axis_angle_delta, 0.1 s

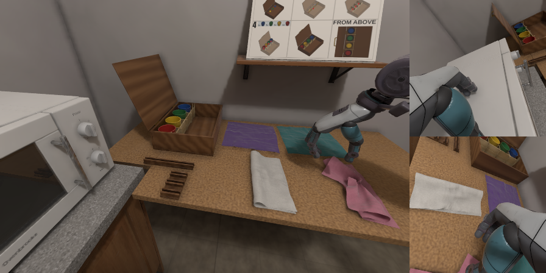R 569 -495 1008, -16 -25 -95, 80 54 -27, 59, tips 21 18 153, 30 98 155, 6 98 155. L 495 428 1213, 0 0 -100, -100 0 0, 119, tips 21 14 152, 30 -130 154, 6 -130 154. Base. Head -12 31. Camera 248 -18 1325, 84 -17 -52, -20 -98 0

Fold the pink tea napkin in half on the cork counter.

right position: -0.1 -0.5 0.2; rotation: -0.28 -0.19 -0.94 5.2; gripper: 6.0; thumb: 0.0 0.0 0.0; index: 0.0 0.0 0.0; middle: 0.0 0.0 0.0
left position: 0.0 0.0 0.0
base: 0.0 0.0 0.0
head: 0.1 0.1
